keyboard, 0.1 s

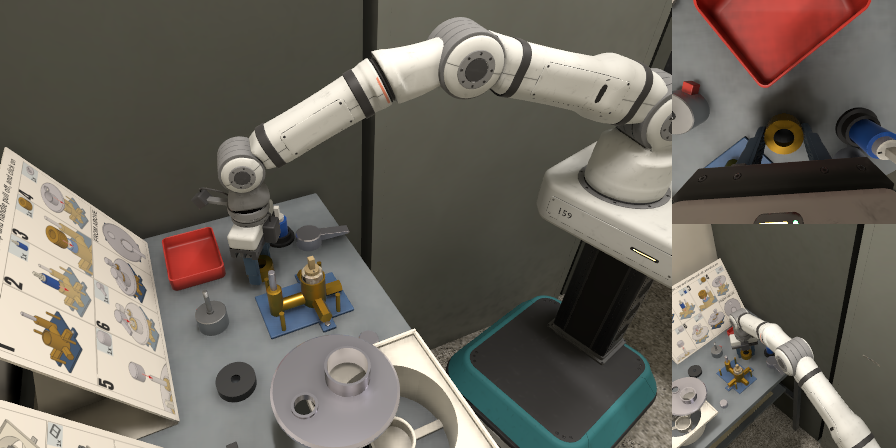R -158 612 637, 0 100 1, 18 -1 98, 49. Base. Camera 633, -2 63 78, 100 3 0

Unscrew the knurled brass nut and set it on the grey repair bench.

> f1 x10
